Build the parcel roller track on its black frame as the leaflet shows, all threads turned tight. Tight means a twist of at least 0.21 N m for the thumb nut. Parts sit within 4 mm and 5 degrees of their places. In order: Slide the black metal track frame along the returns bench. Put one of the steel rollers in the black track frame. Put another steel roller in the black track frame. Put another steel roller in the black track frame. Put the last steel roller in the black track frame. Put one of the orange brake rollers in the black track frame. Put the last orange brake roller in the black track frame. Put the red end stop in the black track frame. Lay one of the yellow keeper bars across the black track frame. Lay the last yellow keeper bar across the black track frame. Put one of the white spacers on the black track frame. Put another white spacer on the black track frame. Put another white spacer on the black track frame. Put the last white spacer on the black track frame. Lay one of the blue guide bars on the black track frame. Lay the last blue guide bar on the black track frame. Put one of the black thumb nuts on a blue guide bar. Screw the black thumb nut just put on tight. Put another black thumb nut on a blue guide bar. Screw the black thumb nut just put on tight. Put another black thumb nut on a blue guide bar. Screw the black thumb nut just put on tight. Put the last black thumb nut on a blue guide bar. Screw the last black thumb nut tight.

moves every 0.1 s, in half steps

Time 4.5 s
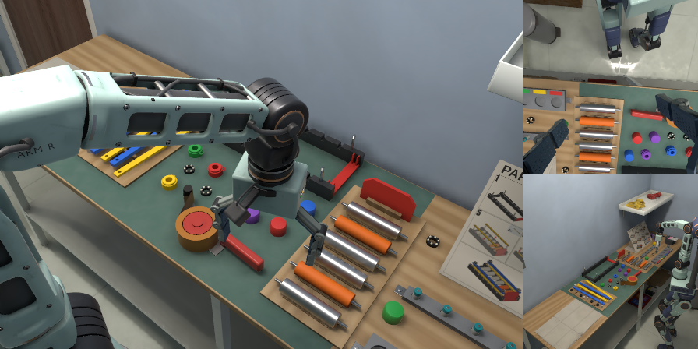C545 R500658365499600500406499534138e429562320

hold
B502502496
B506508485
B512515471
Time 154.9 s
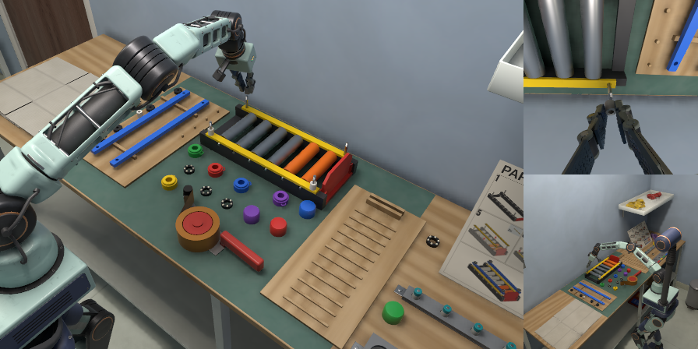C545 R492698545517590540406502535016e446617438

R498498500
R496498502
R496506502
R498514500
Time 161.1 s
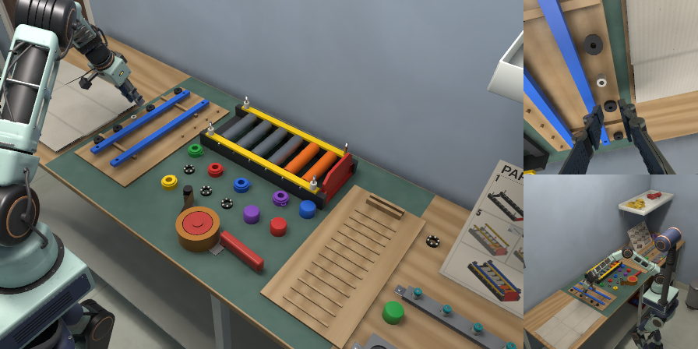C545 R404714549522592533418500557029e401600454

R502500496492472502500
R502502494492468502500
R500502494492468502500
R498502494494468502500
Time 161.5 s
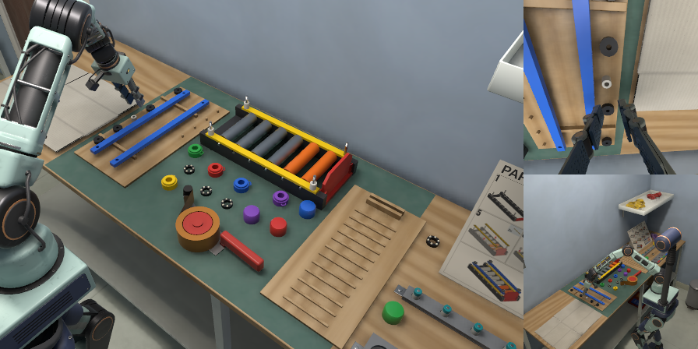C545 R404714548514594532407501537029e408601452

R500502496494466502500
R502502494494466502500
R502502494496466502500
R500500496498468502500
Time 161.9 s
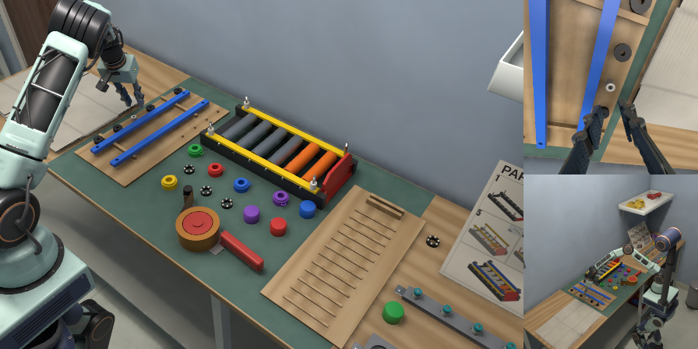C545 R404714547504595531401500512029e416603451

R500500496498468502500e544518491
R500502494498466504500
R502502494498466504500
R500502494500468502500
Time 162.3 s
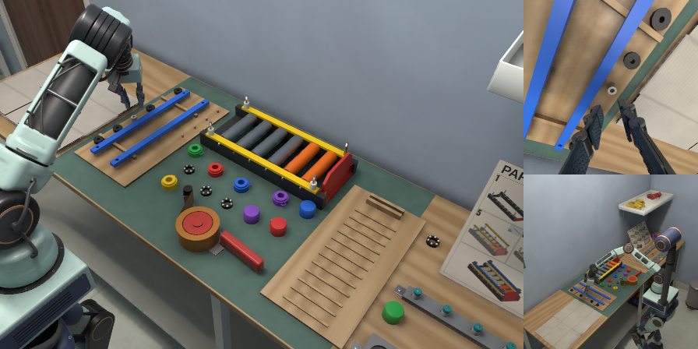C545 R404714546494595530401498487029e426607449

R500502496502468502500
R500502494502466504500
R500502494502466504500
R500502494502466504500
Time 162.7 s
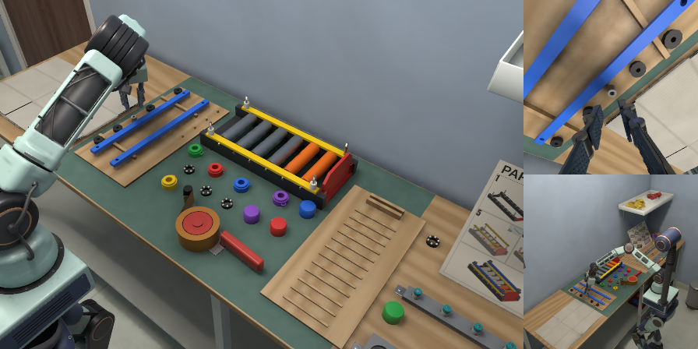C545 R404714545485594529407497462029e433612446

R500502496504466504500
R502502494504468504500
R500502494506468504500
R498502494506468504500
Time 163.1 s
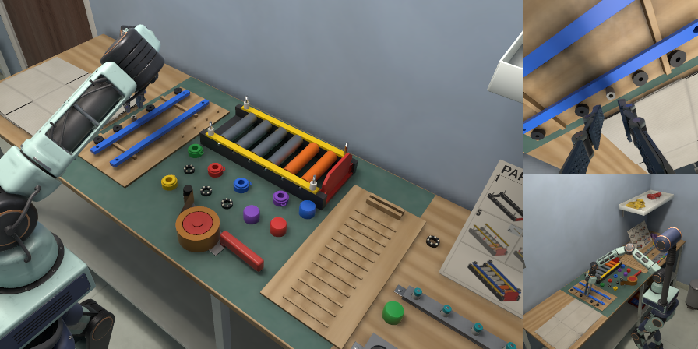C545 R404714544475593528420496440029e439617444

R500502496506470504500
R500500498508474504500
R502502496506482502500
R500502496502488500500e512516496
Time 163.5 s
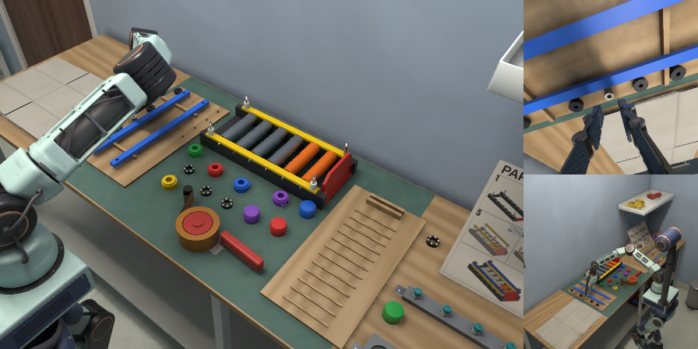C545 R404714543468591527433498426029e444622443

R500502498500494500500
R500500502
hold
R498500500
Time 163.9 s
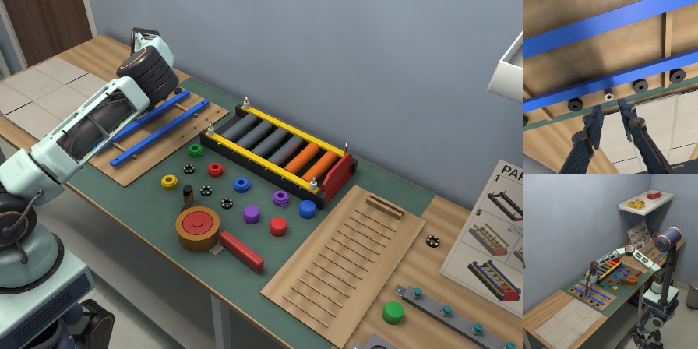C545 R404714543467591527435498424029e445624443

hold
hold
R502508498
R504518496502500500500
R504530496
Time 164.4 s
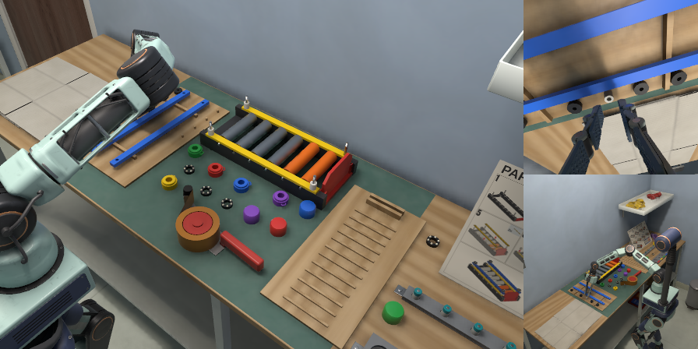C545 R404716543467590527435499424029e445625442

R502534500
R496532504
R492526506
R494518504
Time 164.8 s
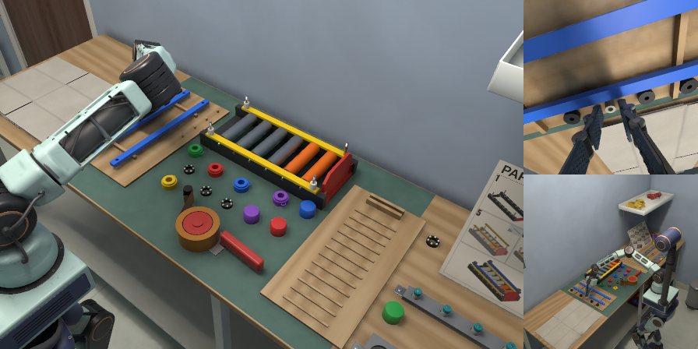C545 R403722543467590527435499424029e445628444

R498512502
hold
hold
R500498500500500500471
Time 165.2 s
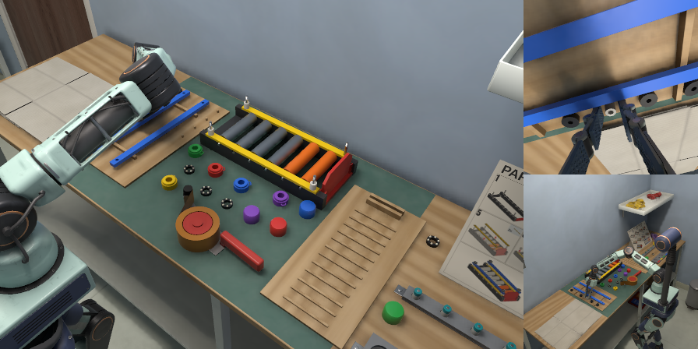C545 R403724543467590527434499424029e445629445

hold
hold
hold
hold
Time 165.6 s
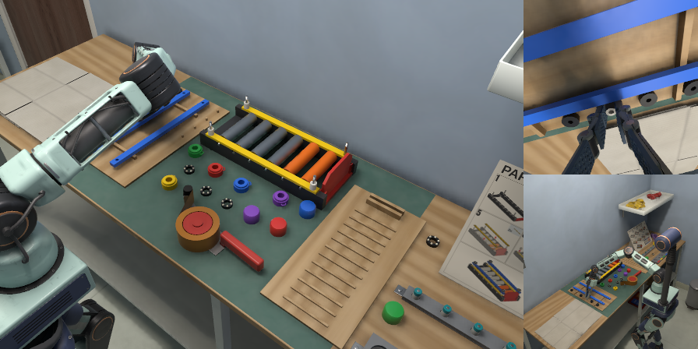C545 R403724543467590527434499424016e445629445

hold
hold
hold
R500492500
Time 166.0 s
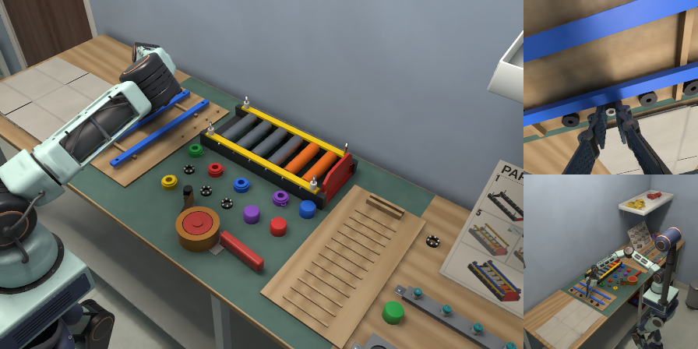C545 R403724543467590527434499424016e445629445

R500480500
R508458500500504500500
R520440497498508500500
R538426497496516498500
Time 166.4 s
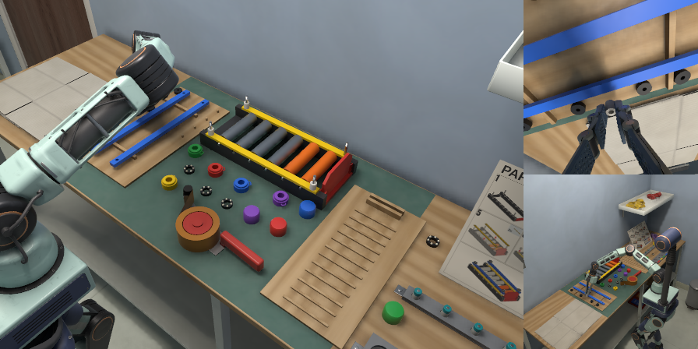C545 R406714543468591528431499427016e445623442

R552420496496522496500e501452472
R568426494496526496500
R582442492496528496500
R596464491498530498500
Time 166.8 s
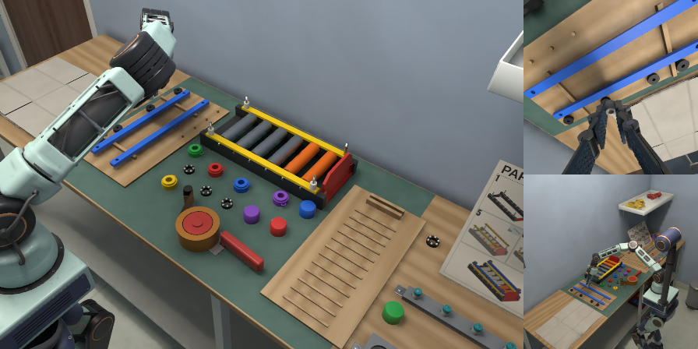C545 R422699542477592531418499443016e445614436

R604480493498530498500
R612486491498530496500
R612490491498530496500
R610492491500528496500
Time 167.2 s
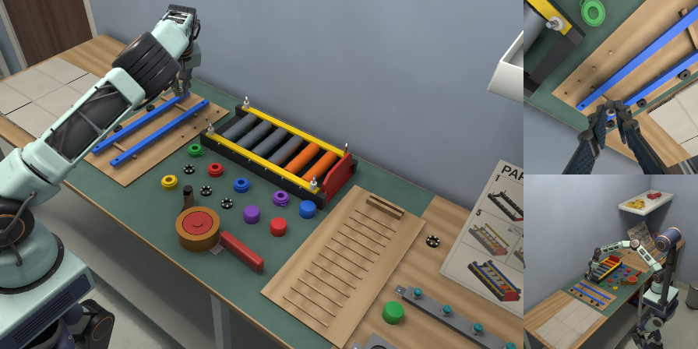C545 R446696539486593534407500463016e448611431

R612494491502528496500e517506481
R612492491502530496500e518508483
R612492489502530498500
R610494491502530498500
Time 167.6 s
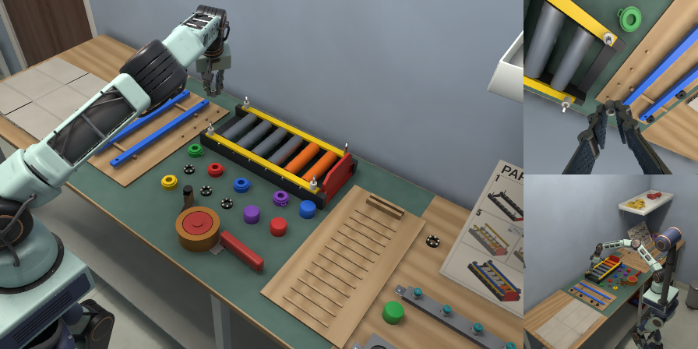C545 R470695537495593537401501484016e452613428

R610496491504530498500
R608496491506530498500
R610498491506530498500
R604498491504526498500
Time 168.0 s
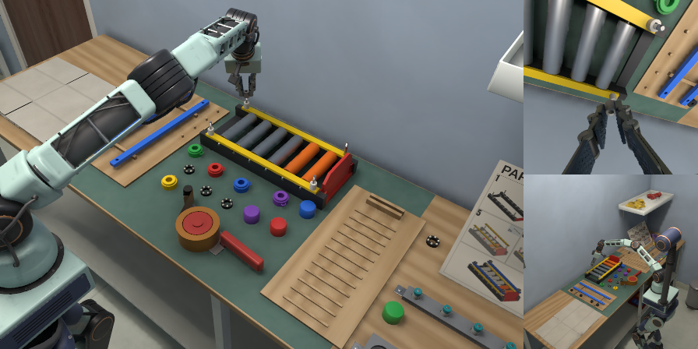C545 R494694535504592540400502506016e454617428

R590500493504524498500
R566500496504518496500
R540500497504510498500
R520498497502506498500
